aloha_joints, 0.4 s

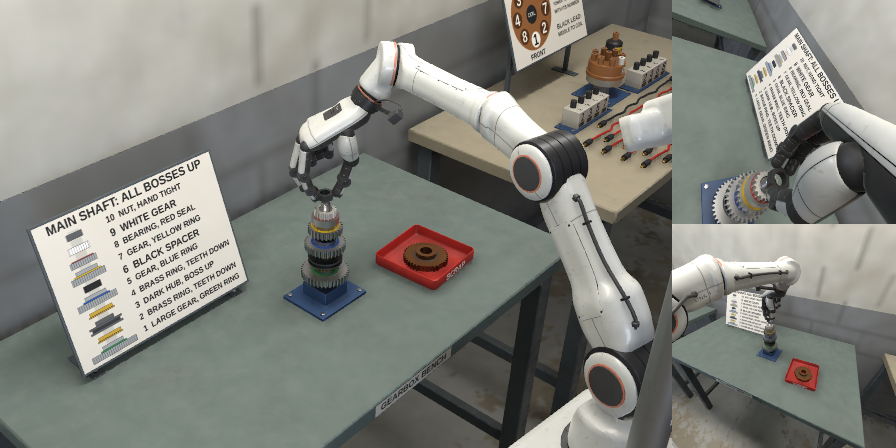R joints 7 35 57 9 86 -93, 759 49 271, 0 0 -100, 56 83 0, 25, tips 21 43 176, 34 88 177, 8 90 178, -15 61 79, -31 60 72. Torso joints 523. Base. Camera -439 1083 1202, 63 -56 -54, -66 -75 1
[0.116, 0.604, 0.989, 0.157, 1.508, -1.627, 0.18, 0.021, 0.043, 0.176, 0.034, 0.088, 0.177, 0.008, 0.090, 0.178, -0.015, 0.061, 0.079, -0.031, 0.060, 0.072, 0.523, 0.000, 0.000, 0.000]

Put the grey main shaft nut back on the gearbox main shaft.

[0.115, 0.601, 1.016, 0.171, 1.484, -1.631, 0.07, 0.021, 0.054, 0.173, 0.033, 0.083, 0.176, 0.008, 0.083, 0.175, -0.015, 0.061, 0.079, -0.031, 0.060, 0.072, 0.523, 0.000, 0.000, 0.000]
